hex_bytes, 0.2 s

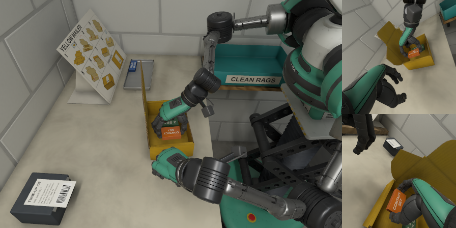R 9 574 508, 0 100 1, -99 1 -12, 59, tips 15 10 124, 24 84 125, 7 84 125, -10 43 56, -22 42 51. L 14 528 319, -7 99 12, 57 14 -81, 32, tips 15 -23 125, 24 -70 126, 6 -70 125, -10 -40 66, -21 -39 60. Base. Camera 670, 1 69 72, 100 -2 0

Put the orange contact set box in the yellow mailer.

7F2833929800800800899800800800800800800800800800800800800800800800800800800800800800AB6800800800800800800800800800800800800800800800800800800
